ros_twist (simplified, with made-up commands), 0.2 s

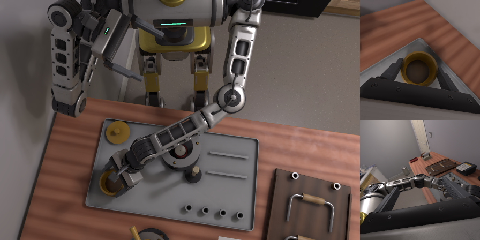R 277 -61 390, 38 88 -29, 90 -42 -11, 110. L 551 -218 53, 36 -61 -71, -87 -50 0, 84. Base. Camera 618 10 979, -29 0 -96, 3 100 -1

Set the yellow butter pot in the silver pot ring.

right_twist: {linear: {x: 0.000, y: 0.000, z: 0.000}, angular: {x: 0.00, y: 0.00, z: 0.00}}
right_gripper: {position: 0.110}
left_twist: {linear: {x: 0.000, y: 0.000, z: 0.000}, angular: {x: 0.00, y: 0.00, z: 0.00}}
left_gripper: {position: 0.074}
cmd_vel: {linear: {x: 0.000, y: 0.000}, angular: {z: 0.00}}
